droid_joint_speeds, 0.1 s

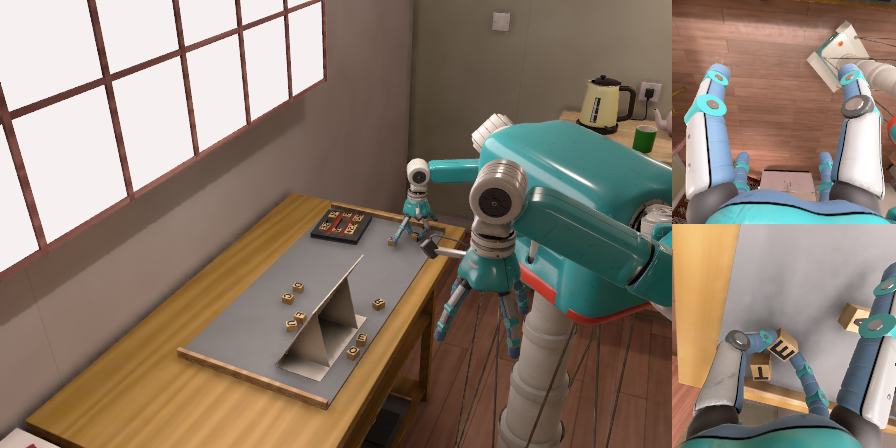R joints -48 31 36 117 51 -88 45, 50 -575 31, 0 1 -100, 33 -94 -1, 22, tips 0 -19 124, 99 0 106, 0 17 124, -98 0 106. L joints 93 68 -59 88 -74 112 -45, 464 319 461, 0 0 -100, 0 -100 0, 126, tips 0 73 123, 73 0 123, 0 -73 123, -73 0 123. Torso joints 530. Base. Camera 941 907 1043, -33 -80 -49, -92 39 -2

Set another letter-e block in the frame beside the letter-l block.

[-0.02, 0.02, 0.04, 0.05, 0.04, -0.04, 0.03, 0.94, 0.000, 0.000, 0.000, 0.000, 0.000, 0.000, 0.000, 0.000, 0.000, 0.000, 0.000, 0.000, 0.00, 0.00, 0.00, 0.00, 0.00, 0.00, 0.00, 0.00, 0.000, 0.000, 0.000, 0.000, 0.000, 0.000, 0.000, 0.000, 0.000, 0.000, 0.000, 0.000, 0.000, 0.000, 0.000, 0.00]
